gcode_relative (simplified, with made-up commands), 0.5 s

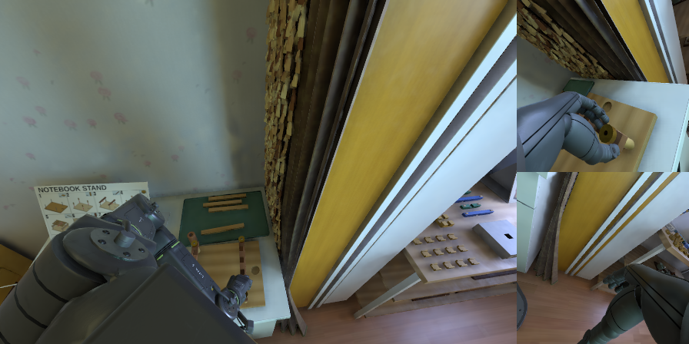R 222 -260 735, -9 -3 -100, 95 29 -10, 81, tips 13 -10 103, 18 89 104, 3 90 105, -11 90 102, -24 88 86. L 250 200 840, 0 0 -100, -97 -24 0, 32, tips 13 -17 105, 20 -62 105, 5 -62 105, -8 -34 55, -18 -33 50. Base. Head 35 45. Camera 118 47 1597, 58 41 -70, 58 -81 0

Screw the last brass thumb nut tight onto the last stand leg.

T2 G91 G1 X-0.6 Y-1.0 Z-0.4 A0.0 B0.1 C-2.4 S4.9
T2 M100 (thumb) -0.1 -6.5 -0.4
T2 M100 (index) 0.0 9.4 0.6
T2 M100 (middle) 0.0 9.1 0.1
